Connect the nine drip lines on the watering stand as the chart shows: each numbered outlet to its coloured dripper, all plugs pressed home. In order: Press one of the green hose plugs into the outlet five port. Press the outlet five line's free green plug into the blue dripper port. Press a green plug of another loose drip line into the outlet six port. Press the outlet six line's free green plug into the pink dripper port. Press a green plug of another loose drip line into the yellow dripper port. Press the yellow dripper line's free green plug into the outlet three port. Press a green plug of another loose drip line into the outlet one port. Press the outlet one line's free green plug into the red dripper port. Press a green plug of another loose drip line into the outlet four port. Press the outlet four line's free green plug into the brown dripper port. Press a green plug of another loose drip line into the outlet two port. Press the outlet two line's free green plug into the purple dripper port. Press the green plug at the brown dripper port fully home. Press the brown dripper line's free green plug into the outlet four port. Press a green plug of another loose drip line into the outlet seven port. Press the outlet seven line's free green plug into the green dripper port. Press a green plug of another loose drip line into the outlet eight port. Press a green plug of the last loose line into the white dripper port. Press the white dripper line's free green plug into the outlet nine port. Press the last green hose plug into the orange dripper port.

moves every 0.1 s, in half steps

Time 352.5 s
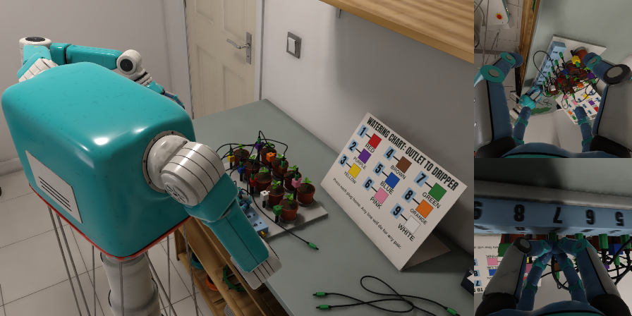C537 R508734509560564548492445583005t500492620i505500619m500510621r490500622e514700421 L444692572551585484502517599099t500556623i556500623m500444623r444500624e345638579

Rt500491503i512500505m500508502r493500502
Rm500508502r493500502
R500494497t500495501i507500502m500507502r492500502
R496476486m500503500r497500500
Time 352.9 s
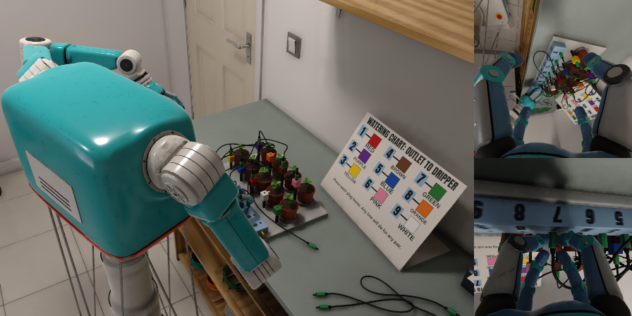C537 R508733509560564548492445583021t500483623i516500623m500518623r482500624e514700421 L444692572551585484502517599099t500556623i556500623m500444623r444500624e345638579

R494456469i502500500m500501500
R513440446
R541432425
R563436417e559464422
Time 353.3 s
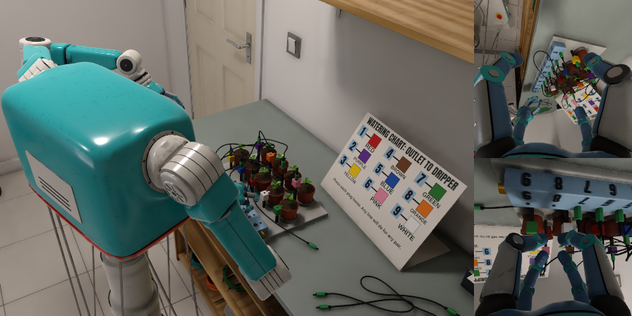C537 R513721496560564548492445583023t500482623i518500623m500518623r482500623e519698412 L444692572551585484502517599099t500556623i556500623m500444623r444500624e345638579

R575446422497498497500t500496500i505500500m500504500r496500500e567452423
R576458433476490488500t500491500i509500500m500509500r491500500e569444445
R569468445455478479500m500508500e570440475
R565476455442470473500e569436498
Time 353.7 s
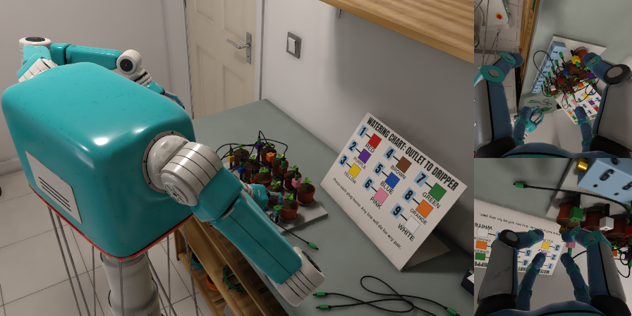C537 R529713482561568541477466591038t500474623i525500623m500525623r475500623e534687400 L444692572551585484502517599099t500556623i556500623m500444623r444500624e345638579

R562482460435468472500e565436509
R556488466429466475500
R553494471428464480500
R548500477429462483500
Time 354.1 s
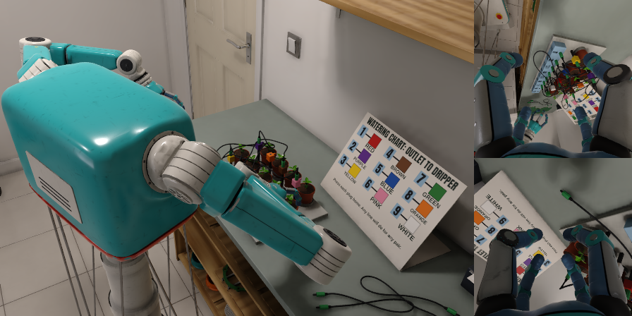C537 R542712475565573521451519585040t500473623i526500623m500526623r473500623e547673403 L444692572551585484502517599099t500556623i556500623m500444623r444500624e345638579

R544504482431462487500
R539510488428462493500
R535514492429462495500
R530520499429460498500
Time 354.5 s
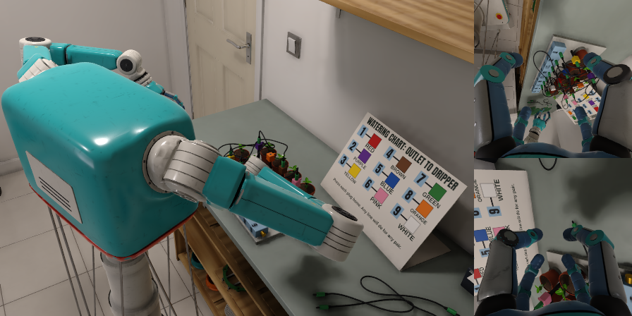C537 R550715472566575501434558547040t500473623i526500623m500526623r473500623e553664410 L444692572551585484502517599099t500556623i556500623m500444623r444500624e345638579

R527526502429460504500
R523532506428460508500
R518538510430460509500
R514546514432460514500
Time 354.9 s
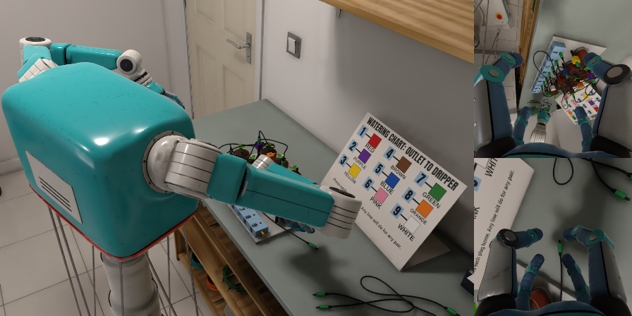C537 R555723473565574481424564491040t500473623i526500623m500526623r473500623e555661421 L444692572551585484502517599099t500556623i556500623m500444623r444500624e345638579

R514552517433462518500
R512560520452474515500
R509564520471484510500
R506560518
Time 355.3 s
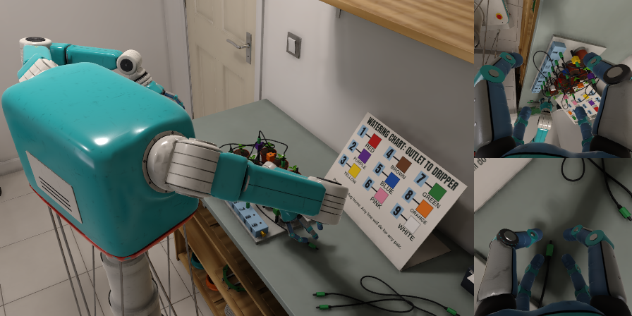C537 R557736477562572468423549460040t500473623i526500623m500526623r473500623e551664433 L444692572551585484502517599099t500556623i556500623m500444623r444500624e345638579

R503548513
R499526507
hold
hold
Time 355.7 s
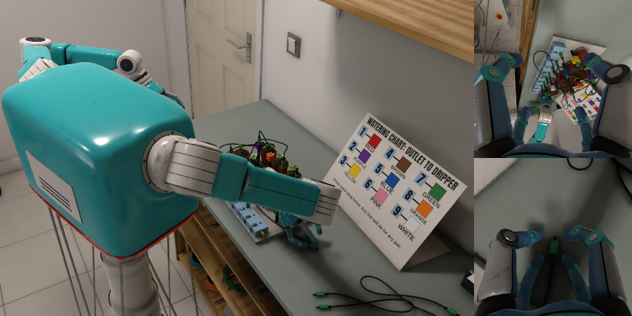C537 R557741479562572469423549460040t500473623i526500623m500526623r473500623e548667436 L444692572551585484502517599099t500556623i556500623m500444623r444500624e345638579

hold
R497502500t500504500i496500500m500496500r504500500
R497508503500502500500t500505500i495500500m500495500r505500500
R499518502t500505500m500495500
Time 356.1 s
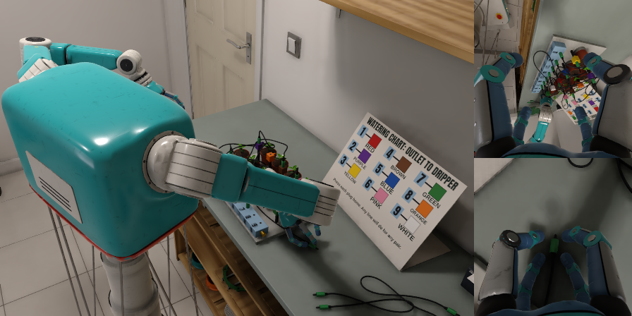C537 R557743479562572468423549460033t500477623i523500623m500523623r476500623e548668437 L444692572551585484502517599099t500556623i556500623m500444623r444500624e345638579

R500524500t500505500i495500500m500495500r505500500
R498522499t500503499i495500499m500495499r504500499
R500514500t500510496i485500494m500485494r515500494
R498506499t500503499i496500499m500496499r504500499
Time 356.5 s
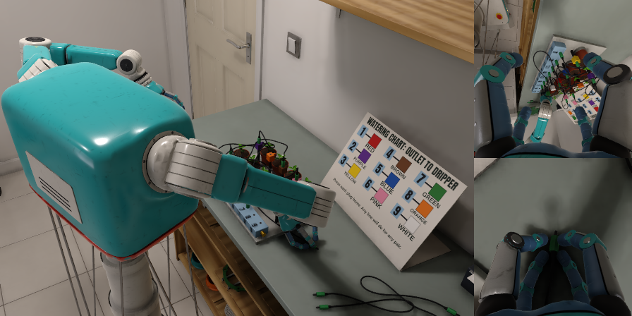C537 R557747479562572468422549460017t500484621i514500621m500514621r486500620e546670438 L444692572551585484502517599099t500556623i556500623m500444623r444500624e345638579

R500502497t500508497i490500495m500490495r510500496
Rt500496502i507500503m500507503r493500503
Rr493500503
Rm500510504r491500504
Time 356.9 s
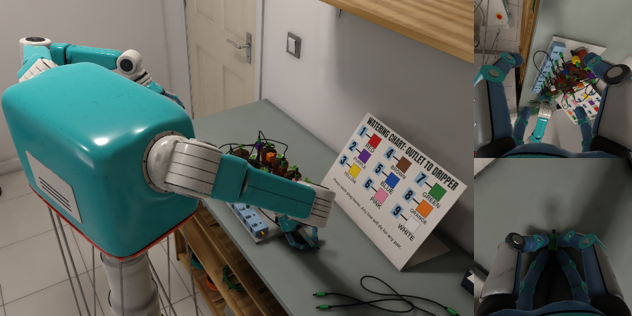C537 R557747479562572468423549460019t500482622i517500622m500515621r485500621e546670438 L444692572551585484502517599099t500556623i556500623m500444623r444500624e345638579

Rr492500503
Rm500507503r492500503
Rm500508503r492500503
Rm500508503r492500503
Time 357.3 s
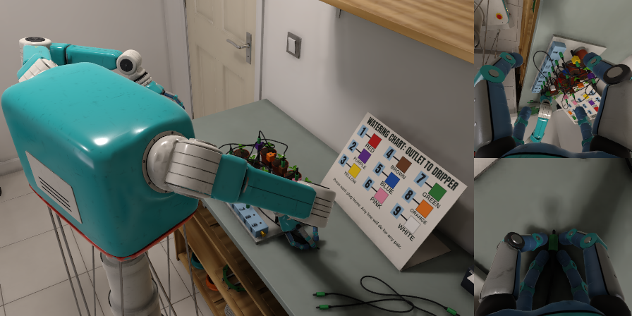C537 R557747479562572468423549460022t500481623i519500623m500516622r484500622e546670438 L444692572551585484502517599099t500556623i556500623m500444623r444500624e345638579

Rm500509503r491500503
hold
Rt500502500i497500500m500503502r497500502
R500504500t500505498i492500497m500495498r505500498
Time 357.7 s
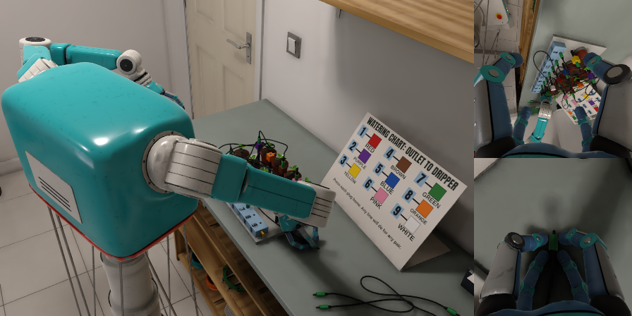C537 R557747479562572468423549460021t500482623i518500623m500516622r483500622e546670438 L444692572551585484502517599099t500556623i556500623m500444623r444500624e345638579

R502506501500500503500t500511495i483500492m500485493r515500493
R503506500t500516491i476500485m500477486r523500486
R503504500t500514493r520500488
R500502500t500513492i480500486m500480486r521500486
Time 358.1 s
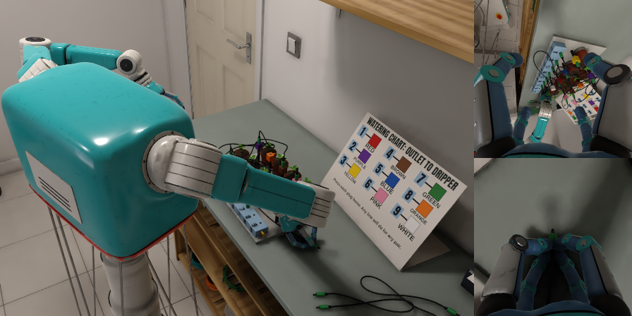C537 R558748480561572468422549461006t500490619i510500619m500509619r490500619e546670438 L444692572551585484502517599099t500556623i556500623m500444623r444500624e345638579

Rt500514492i478500485m500479485r522500485
Rm500478485
hold
Rr522500484
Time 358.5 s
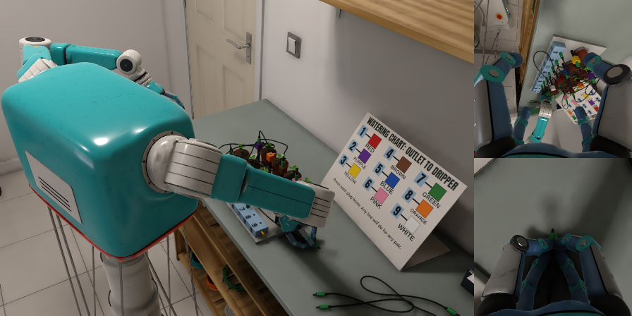C537 R558748480561572468422549460005t500491620i510500620m500509619r491500619e545671438 L444692572551585484502517599099t500556623i556500623m500444623r444500624e345638579

R500498500t500514491i477500484r523500484
R500488500
R500478500
R500468500t500512493i481500487m500481487r520500487
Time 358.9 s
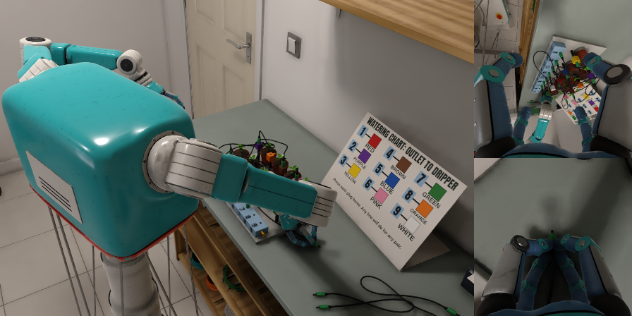C537 R558745480561573468422548460005t500491620i509500619m500509619r491500619e546670437 L444692572551585484502517599099t500556623i556500623m500444623r444500624e345638579

R498462499t500508495i486500491m500485491r515500491
R498474499
Rt500509495r516500491
hold
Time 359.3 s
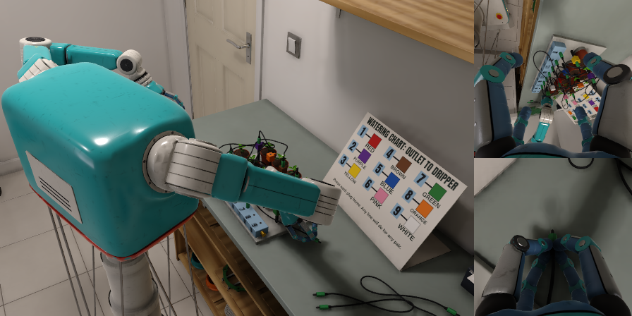C537 R558741480561573468422549461006t500490620i509500619m500509620r490500620e548667437 L444692572551585484502517599099t500556623i556500623m500444623r444500624e345638579

hold
hold
hold
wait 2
R494472498
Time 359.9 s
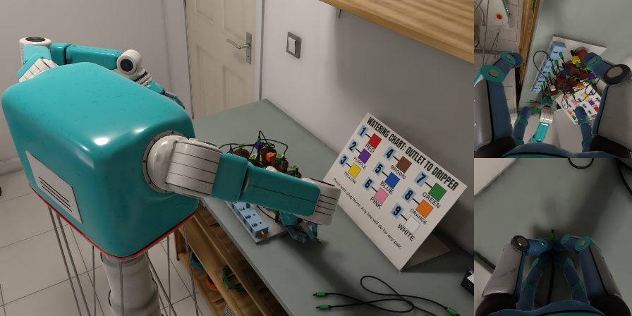C537 R558741480561573468422549461006t500490620i509500619m500509620r490500620e548667437 L444692572551585484502517599099t500556623i556500623m500444623r444500624e345638579

R488444498504502498500
R481422498526518493500
R474412497552534491500
R469412493564544491500t500511494i484500490m500483489r518500489e521480450
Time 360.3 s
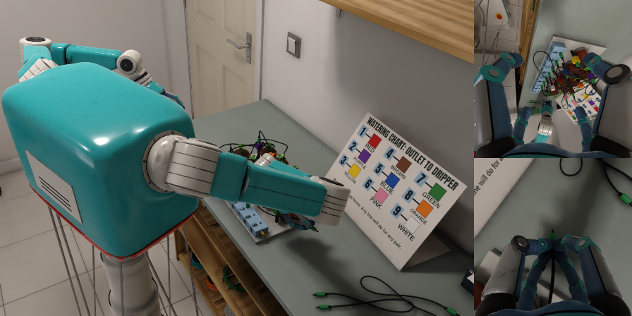C537 R554727480560576475420557481006t500490620i509500619m500509620r490500620e552663431 L444692572551585484502517599099t500556623i556500623m500444623r444500624e345638579

R468420494567548491500t500513492i481500488m500480487r521500486e524464465
R467432499566550495500t500515490i478500485m500478484r523500484e525450479
R470440501565550499500t500516490i477500484m500476483r525500483e518462476
R473452504566552505500t500513492i480500487m500479486r522500486e507490467
